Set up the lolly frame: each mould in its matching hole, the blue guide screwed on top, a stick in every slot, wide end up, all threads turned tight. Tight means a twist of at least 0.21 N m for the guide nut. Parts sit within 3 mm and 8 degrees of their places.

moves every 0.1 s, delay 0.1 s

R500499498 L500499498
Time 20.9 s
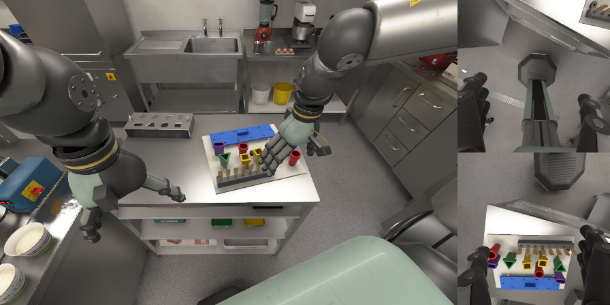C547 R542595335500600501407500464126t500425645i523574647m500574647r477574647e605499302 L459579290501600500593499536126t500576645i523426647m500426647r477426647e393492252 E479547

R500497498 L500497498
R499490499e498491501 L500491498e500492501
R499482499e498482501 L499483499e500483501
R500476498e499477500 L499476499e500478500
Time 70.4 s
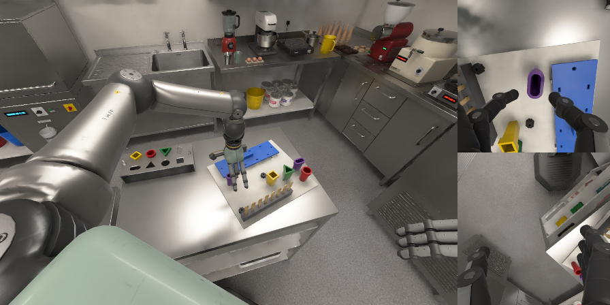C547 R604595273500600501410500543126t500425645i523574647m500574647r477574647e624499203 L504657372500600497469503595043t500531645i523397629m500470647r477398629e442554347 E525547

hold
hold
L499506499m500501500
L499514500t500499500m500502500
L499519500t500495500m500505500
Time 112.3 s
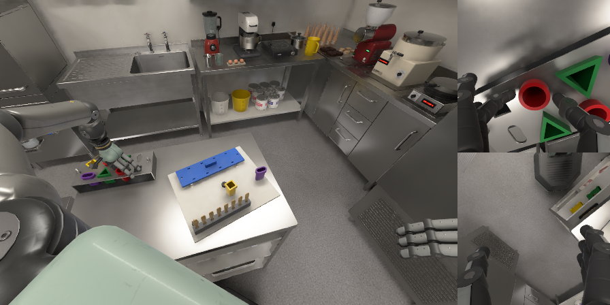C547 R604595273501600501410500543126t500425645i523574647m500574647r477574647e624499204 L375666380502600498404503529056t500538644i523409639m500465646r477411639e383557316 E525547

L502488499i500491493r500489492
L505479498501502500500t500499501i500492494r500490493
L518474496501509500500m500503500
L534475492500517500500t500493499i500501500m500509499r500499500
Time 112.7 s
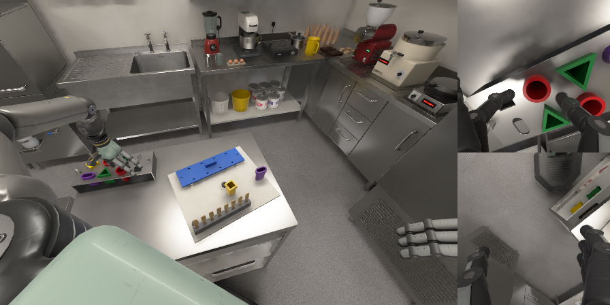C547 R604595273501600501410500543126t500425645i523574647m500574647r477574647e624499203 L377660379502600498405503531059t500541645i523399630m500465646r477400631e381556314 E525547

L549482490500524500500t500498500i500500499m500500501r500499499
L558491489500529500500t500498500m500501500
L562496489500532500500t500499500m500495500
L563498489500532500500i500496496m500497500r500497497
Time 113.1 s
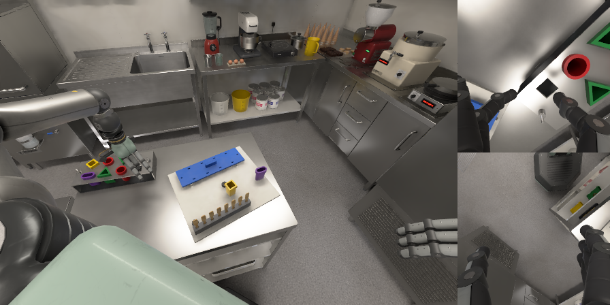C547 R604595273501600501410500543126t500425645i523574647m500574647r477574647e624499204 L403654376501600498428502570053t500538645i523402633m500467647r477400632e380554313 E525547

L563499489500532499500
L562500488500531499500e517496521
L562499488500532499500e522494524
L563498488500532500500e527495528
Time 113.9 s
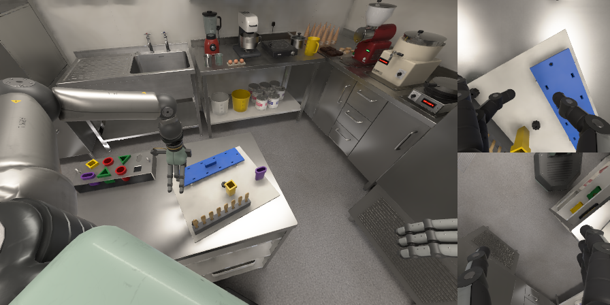C547 R604595273501600501410500543126t500425645i523574647m500574647r477574647e624499204 L455654367498600499511502599054t500537645i523403634m500465647r477400631e397551331 E525547

L562499489500531499500
L562499489500531500500i500496497e553494524
L559499489499530500500
L554499491499527500500
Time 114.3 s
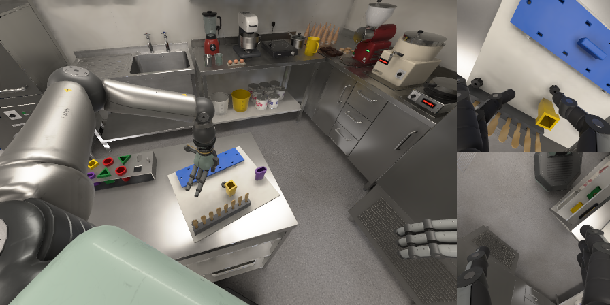C547 R604595273501600501410500543126t500425645i523574647m500574647r477574647e624499204 L482655362498600499556503583054t500537645i523402633m500465647r477400631e418550342 E525547

L545501491499523500500i500496496
L535501493500518499500
L521503496500512499500i500496497
L509505498500506499500
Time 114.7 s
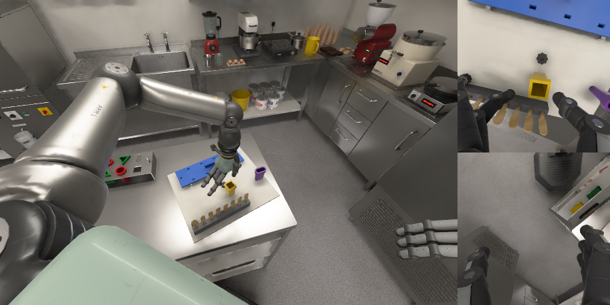C547 R603596273500600501410500543126t500425645i523574647m500574647r477574647e623499204 L500655359497600498579503561054t500537645i523401632m500465647r477400631e436550346 E525547

L502503499
Li500499499
L499500499500500500500
L499500499
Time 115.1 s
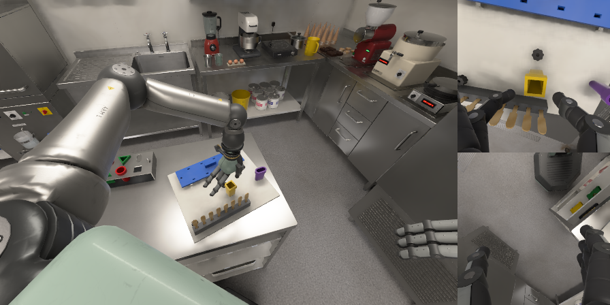C547 R604595273500600501410500543126t500425645i523574647m500574647r477574647e624499203 L502657359497600498581503558054t500537645i523397629m500465647r477400631e440551347 E525547

L499500499t500499500m500501500r500498498
L500506499t500497500i500501501m500505499
L501514498t500499500i500500499m500502500
L501519498t500496500i500500499m500504500
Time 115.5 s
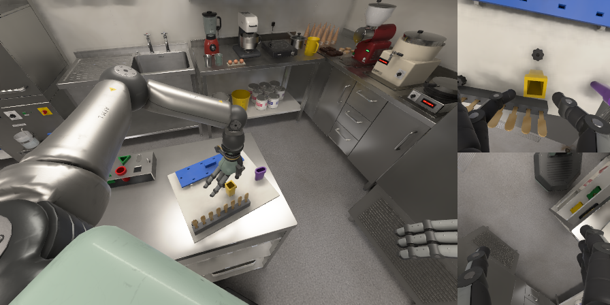C547 R604596273500600501410500543126t500425645i523574647m500574647r477574647e624499204 L502660359497600498581503558050t500536645i523398630m500468646r477400632e441553347 E525547

L500519498t500495500i500499499m500503500
L499516498t500496499i500500501m500505499
L499510499t500499500i500499500m500501500
L499504499t500499500m500501500
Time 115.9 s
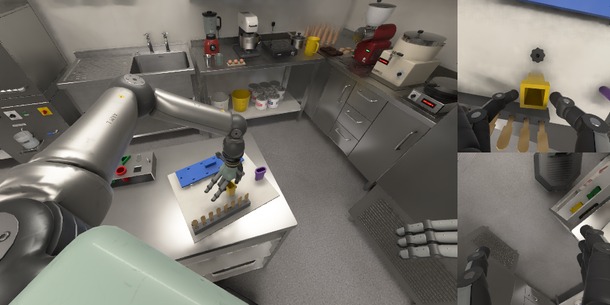C547 R604596273500600501410500543126t500425645i523574647m500574647r477574647e624499203 L502667358497600498581504558043t500532645i523397629m500471646r477400632e442556347 E525547

Lt500496499i500502502m500506499r500498498
Lt500499500i500501500m500500501r500497497
Lt500496500m500503500
Lt500496501m500503501
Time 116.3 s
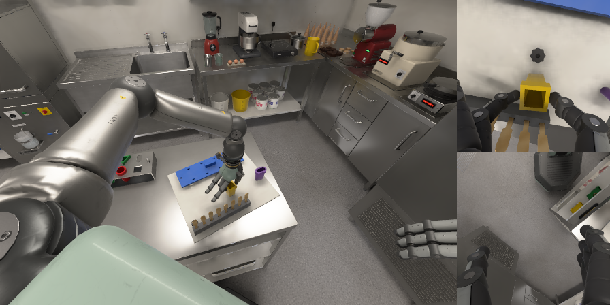C547 R604596273500600501410500543126t500425645i523574647m500574647r477574647e624499204 L502667359497600498581503558040t500530644i523400631m500473646r477401632e442557347 E525547

Lm500505500
Lt500500501m500501500
Lt500496499i500497497m500507498r500498498
Lt500492497i500499500m500513496r500501501
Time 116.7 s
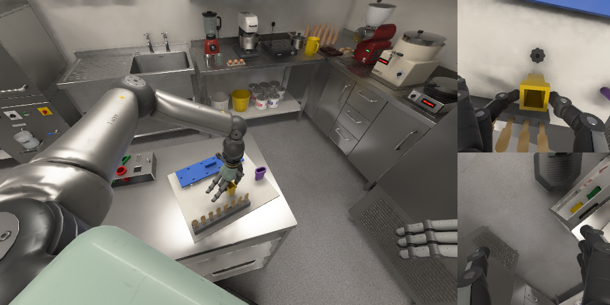C547 R604596273500600501410500543126t500425645i523574647m500574647r477574647e624499204 L502667359497600498581503558038t500529645i523402633m500474647r477401632e442557347 E525547

Lt500489497i500503503m500516495r500504503
Lt500490497i500505504r500506504
Lt500489497i500506505m500517495r500506505
Li500507505r500507504
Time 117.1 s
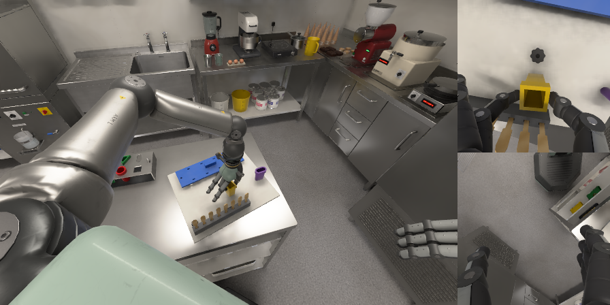C547 R604596273500600501410500543126t500425645i523574647m500574647r477574647e624499204 L502667359497600498581503558035t500528645i523406637m500475646r477407637e442557347 E525547

Li500504503r500507504
Li500503502r500507504
Li500502501r500507504
Li500501501r500507504
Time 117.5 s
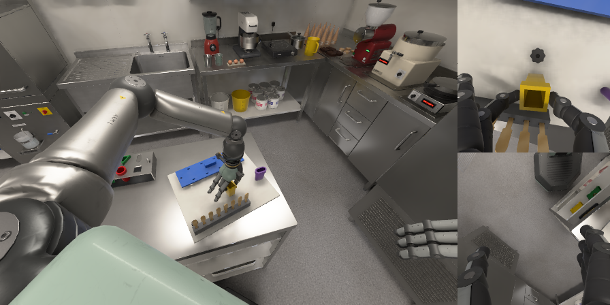C547 R604596273500600501410500543126t500425645i523574647m500574647r477574647e624499204 L502667359497600498581503558035t500528645i523411640m500475646r477414641e442557347 E525547

Li500502501r500506503
L498500500i500503502
Li500502501r500503501
Li500502501
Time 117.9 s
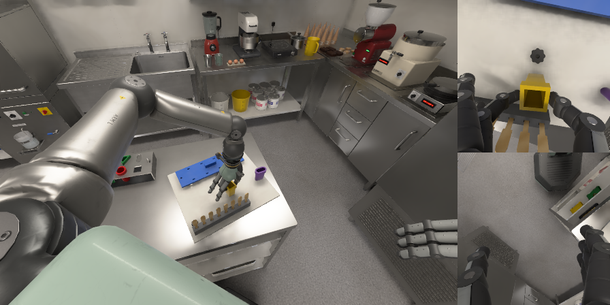C547 R604596273500600501410500543126t500425645i523574647m500574647r477574647e624499204 L502667359497600498581503558035t500528645i523413641m500475646r477420644e442557347 E525547

hold
Li500502501
L499498499
L498489499i500502501
L495477500500499500500
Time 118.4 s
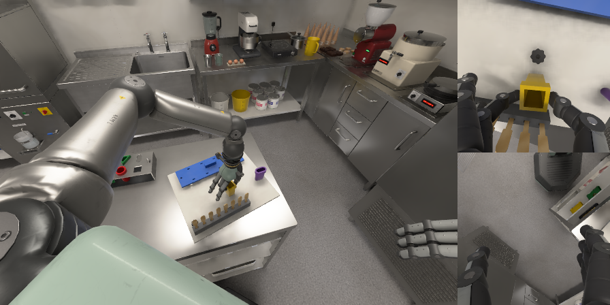C547 R604596273500600501410500543126t500425645i523574647m500574647r477574647e624499204 L502667359497600498581503558035t500528645i523416642m500475646r477422645e441556347 E525547

L485468502500496500500e483479499
L473466505500492499500i500502501
L458471508500488500500
L447479511500484500500
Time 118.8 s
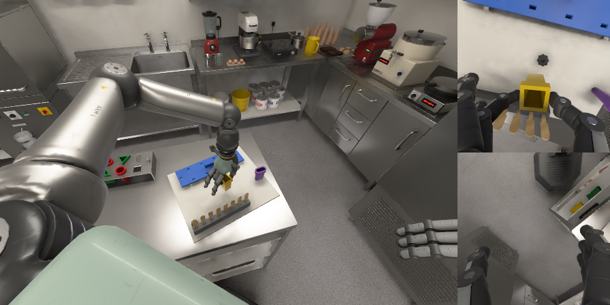C547 R603595273500600501410500543126t500425645i523574647m500574647r477574647e623499203 L493653361498600498576502565035t500528645i523417643m500475646r477422645e428547345 E525547

L441488512500482500500
L438494513500481500500i500502501
L437497514500481500500
L438498513500481500500e461500478
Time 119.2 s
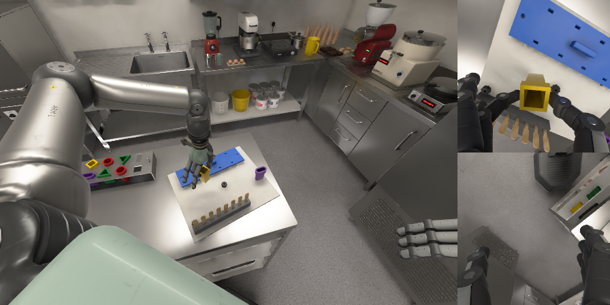C547 R604595273500600501410500543126t500425645i523574647m500574647r477574647e624499203 L471649366499600498558502581035t500528645i523418644m500475646r477422645e411547339 E525547

L438499512500480501500
L438499513500480501500
L437500513500480500500
L437499513500481500500
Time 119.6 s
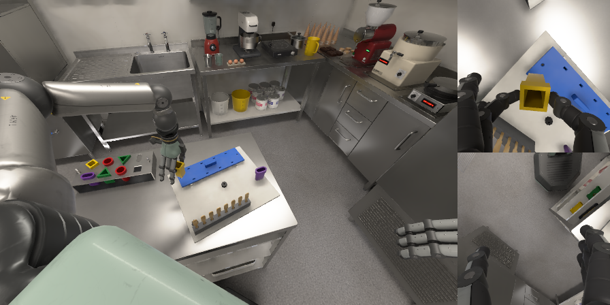C547 R604595273500600501410500543126t500425645i523574647m500574647r477574647e624499204 L444649372499600497531503595035t500528645i523419644m500475646r477422645e394548328 E525547

L437499513500481501500
L439499513500481501500
L442499512500482501500
L446499512500483501500
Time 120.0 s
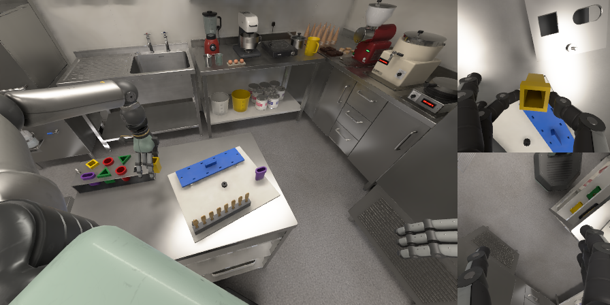C547 R604595273501600501410500543126t500425645i523574647m500574647r477574647e624499204 L413649379500600497499503600035t500528645i523419644m500475646r477422645e384551318 E525547

L454500510500485500500e499499498
L464500507500488501500
L477501504501493501500
L487503501501496501500
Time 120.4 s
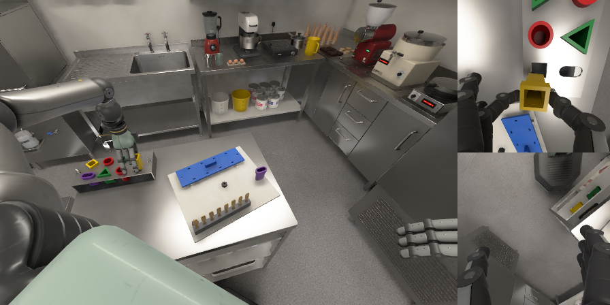C547 R604595273501600501410500543126t500425645i523574647m500574647r477574647e624499204 L395649383501600496480504598035t500528645i523419644m500475646r477422645e384551318 E525547

hold
L499499499
L501499499
hold
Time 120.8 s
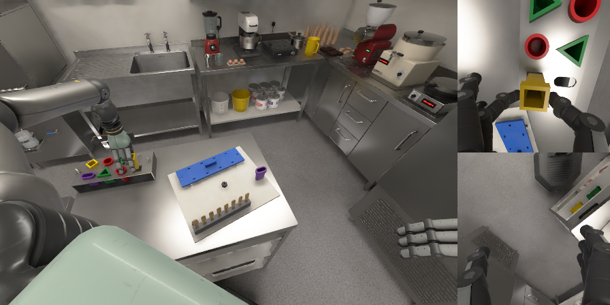C547 R604595273501600501410500543126t500425645i523574647m500574647r477574647e624499204 L391650384500600497477503597035t500528645i523419644m500475646r477422645e383552318 E525547

hold
hold
L501498498
L502498498
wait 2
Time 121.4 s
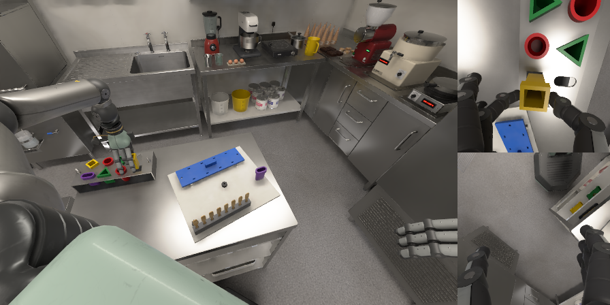C547 R604595273501600501410500543126t500425645i523574647m500574647r477574647e624499204 L392650384500600497477503597035t500528645i523419644m500475646r477422645e383552318 E525547

hold
L502504498499500500500
L503509497
L502513497
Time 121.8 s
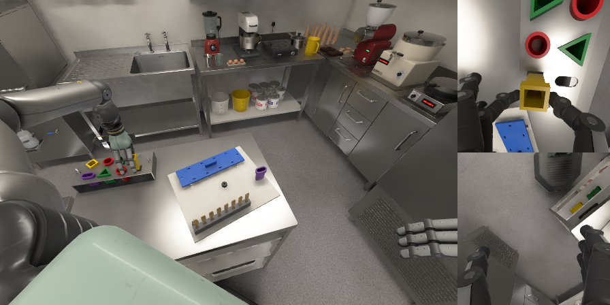C547 R604595273501600501410500543126t500425645i523574647m500574647r477574647e624499204 L392652384500600496477504597035t500528645i523419644m500475646r477422645e384552318 E525547

L502517498
L501522499
L500524499500500500500
L500520498
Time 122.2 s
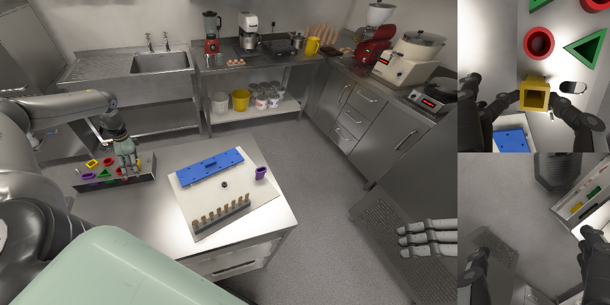C547 R604595273501600501410500543126t500425645i523574647m500574647r477574647e624499204 L393662384500600496477504597035t500528645i523419644m500475646r477422645e387555321 E525547

L501513498
L500505498
hold
hold
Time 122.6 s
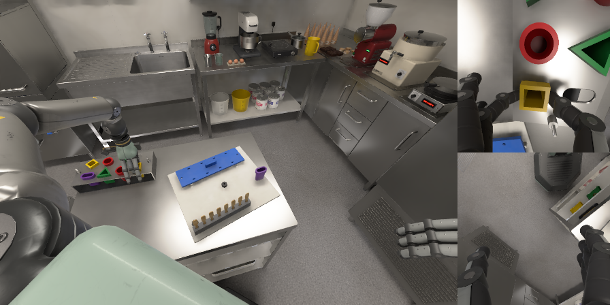C547 R604595273501600501410500543126t500425645i523574647m500574647r477574647e624499203 L393666383500600496477504597035t500528645i523419644m500475646r477422645e388556322 E525547

hold
Lt500492498m500512497
Lt500497499m500504499
Lt500501500m500499500
hold
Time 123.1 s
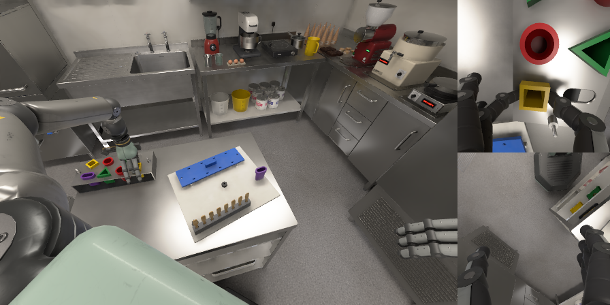C547 R604595273501600501410500543126t500425645i523574647m500574647r477574647e624499204 L393666383500600496477504597037t500528645i523419644m500473647r477422645e387556322 E525547

Lt500501500
Lt500502500m500500499
Lt500504500m500498500
Lt500507500i500493496m500494500r500492496
Lt500507500i500487492r500484491
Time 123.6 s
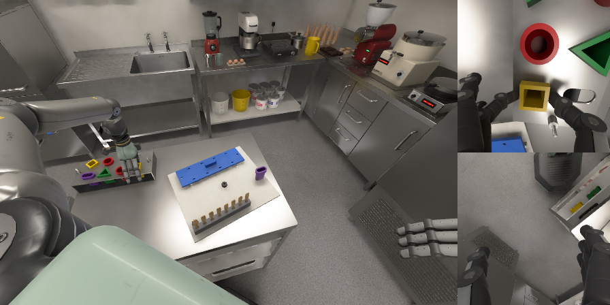C547 R604595273501600501410500543126t500425645i523574647m500574647r477574647e624499204 L393666383500600496477504597040t500530644i523419644m500473646r477422645e387556322 E525547

Lt500507500i500483489m500496500r500483490
L501497499i500487491r500485490
L502488499t500504501i500490492r500489492
L505478498500499500500t500500501i500493494m500502500r500492493
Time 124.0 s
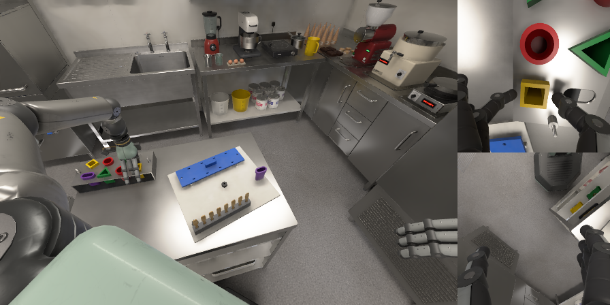C547 R604595273501600501410500543126t500425645i523574647m500574647r477574647e624499204 L393665383500600496477504597051t500537644i523404635m500468647r477406636e387556322 E525547

L519474498500498500500t500496500r500495496
L536476498500497501500t500495500
L551483497500497501500t500495500e509492509
L561491497500496500500t500498499i500501500m500505499r500501501e515493515
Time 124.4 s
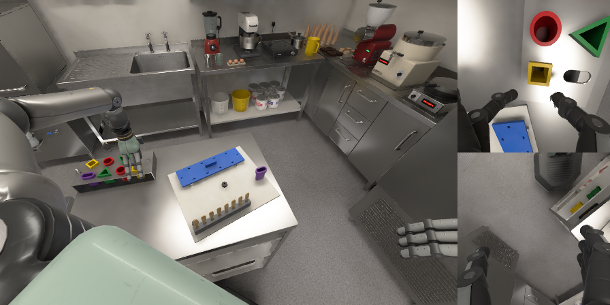C547 R604595273501600501410500543126t500425645i523574647m500574647r477574647e625499204 L401656383500600496474504596049t500535645i523398629m500469647r477397629e386553321 E525547

L565496498500495500500t500494499i500504503m500510498r500503503
L565499497500495500500t500499500i500499500m500501500r500501500
L564499497500495500500t500499501m500497501r500500499
L563498497500495500500
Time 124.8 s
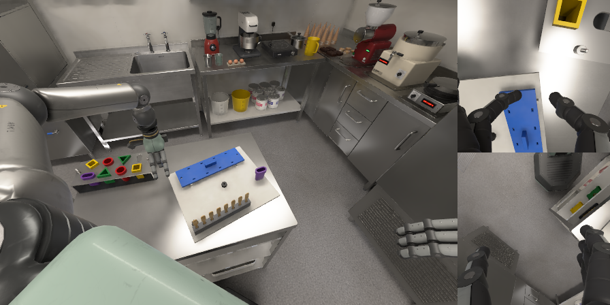C547 R604595273501600501410500543126t500425645i523574647m500574647r477574647e624499204 L428654383500600496467504594038t500531644i523400631m500475645r477399631e394551328 E525547

L564498496500496499500e534499523
L564499496501496499500r500499500e537499521
L564499497501495500500r500500501
L565499497500495500500r500500501
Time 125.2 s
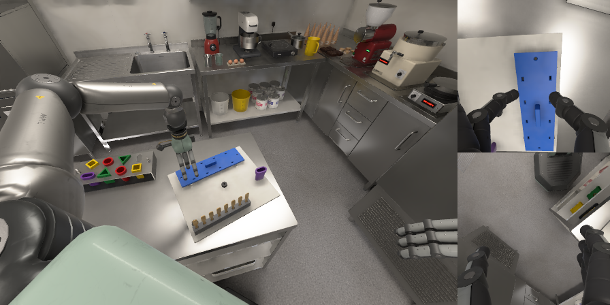C547 R604595273501600501410500543126t500425645i523574647m500574647r477574647e624499203 L456654382501600496461504592044t500532645i523397629m500470647r477397629e408551337 E525547

L564498498500495500500
L564499497500496500500
L564499497501496499500
L563499497501495499500r500499499e555502509
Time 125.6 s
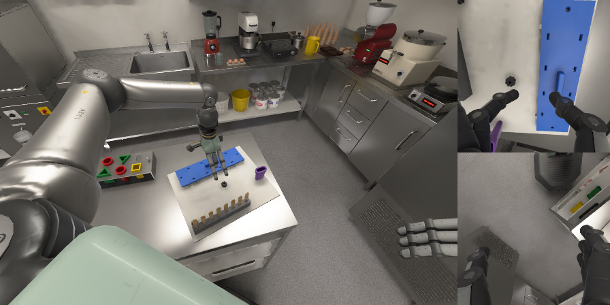C547 R604594273501600501410500543126t500425645i523574647m500574647r477574647e624499203 L489653381501600496453504588044t500532645i523397629m500470647r477398630e434553346 E525547

L563498498501495500500
L564499497501495500500e564500500
L560500497500496499500e562499496
L556498498500496499500r500498498
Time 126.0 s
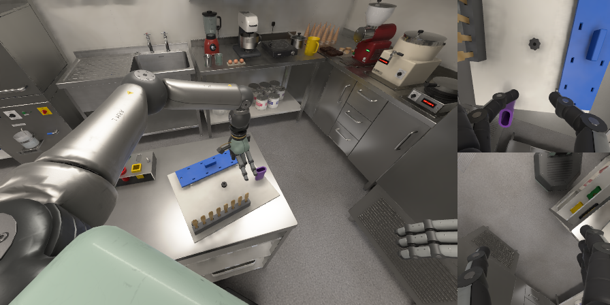C547 R604595273501600501410500543126t500425645i523574647m500574647r477574647e624499203 L517654380501600497447504585044t500532645i523397629m500470647r477399631e460553346 E525547

L546499498501496500500
L535501497
L521503498501499499500
L510505499500499499500
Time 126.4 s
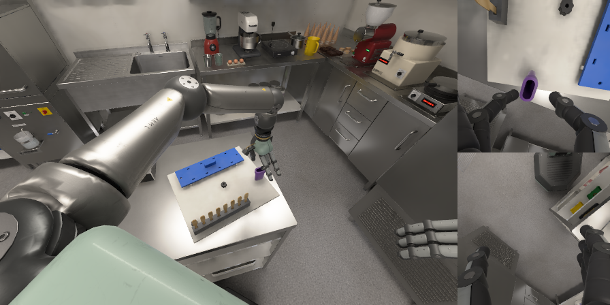C547 R603595273500600501410500543126t500425645i523574647m500574647r477574647e623499203 L535654379501600497443503582044t500532645i523397629m500470647r477399631e477556342 E525547

L502503500
hold
hold
hold
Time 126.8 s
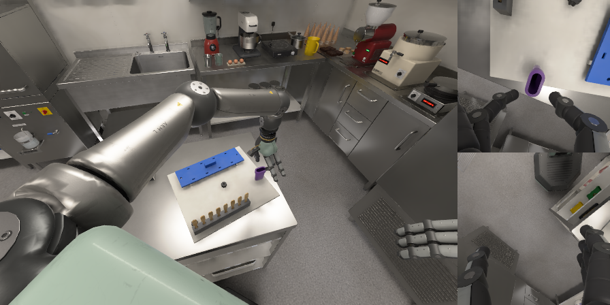C547 R603595273500600501410500543126t500425645i523574647m500574647r477574647e623499203 L537656380502600497443504582044t500532645i523397629m500470647r477399631e479557341 E525547

hold
hold
L497500499
L496500500
hold
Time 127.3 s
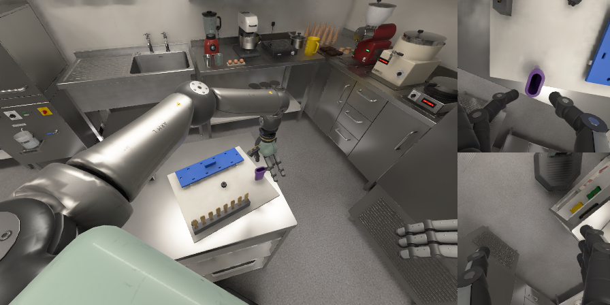C547 R603595273500600501410500543126t500425645i523574647m500574647r477574647e623499203 L537656380502600497443504582044t500532645i523397629m500470647r477399631e479557341 E525547

L497499499
hold
hold
L499507499501508500500t500499500m500501500
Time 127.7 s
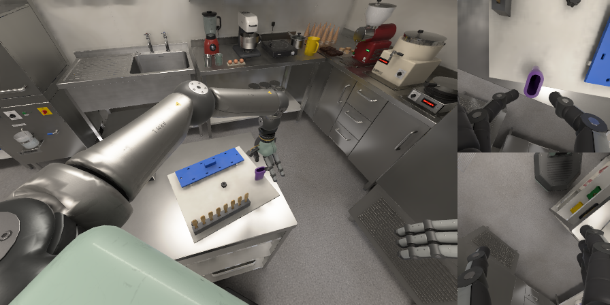C547 R603595273500600501410500543126t500425645i523574647m500574647r477574647e623499203 L537656380502600497443504582044t500532645i523397629m500470647r477399631e479557342 E525547

L500515498501516500500t500497500m500502500r500498498
L500520498500515500500t500494500m500505500
L499520498500510500500t500498499m500502499
L499516498501506500500t500495498i500502502m500507498r500499499
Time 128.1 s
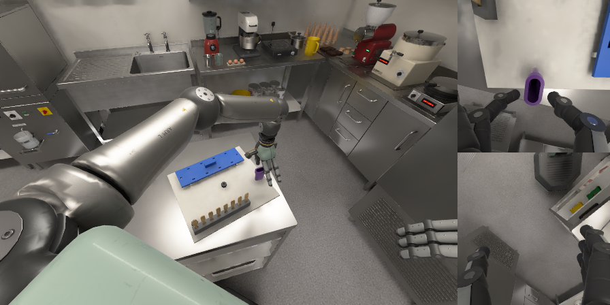C547 R603595273500600501410500543126t500425645i523574647m500574647r477574647e623499203 L537663380501600497459503591038t500529645i523397629m500473647r477399631e481560340 E525547

L498511499t500498500i500500501m500501500r500498498
L498504500500500499500t500495500m500503501
Lm500503501
Lt500496500
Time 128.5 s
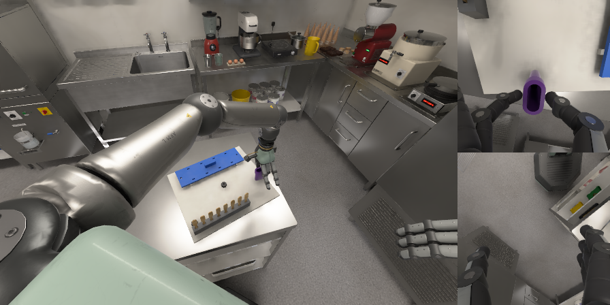C547 R603595273500600501410500543126t500425645i523574647m500574647r477574647e623499203 L537667379501600497462503592031t500525645i523398630m500476646r477400632e483563339 E525547

Lt500495500i500499499m500505500
Lt500499500m500502500
Lt500496499i500500499m500508498r500498498
Lt500492497i500503503m500514495r500502501
Lt500490496i500506505m500517493r500505504
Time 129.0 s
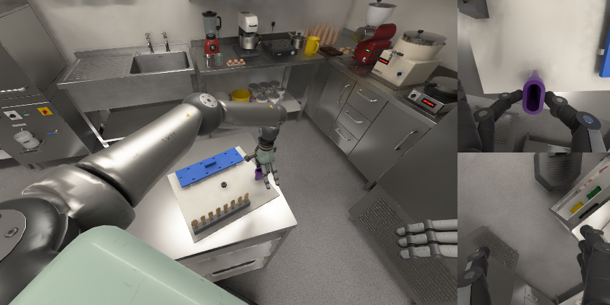C547 R603595273500600501410500543126t500425645i523574647m500574647r477574647e623499203 L537667379501600497462503592026t500523645i523400632m500479647r477401632e482563339 E525547

Li500507505m500515494r500506505
Lt500489496i500507505m500516494r500505503
Lt500489497i500507505m500516495r500503502
Li500507504r500502502
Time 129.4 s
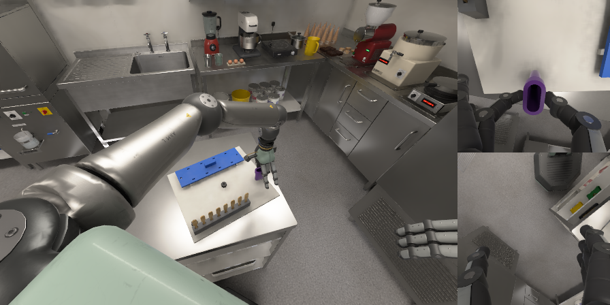C547 R603595273500600501410500543126t500425645i523574647m500574647r477574647e623499203 L537667379501600497462503592025t500522644i523408638m500480646r477409639e482563339 E525547

L498498499i500507504r500505503
L498489499r500504502
L496477499500499500500i500506503r500501501
L491466500500498500500
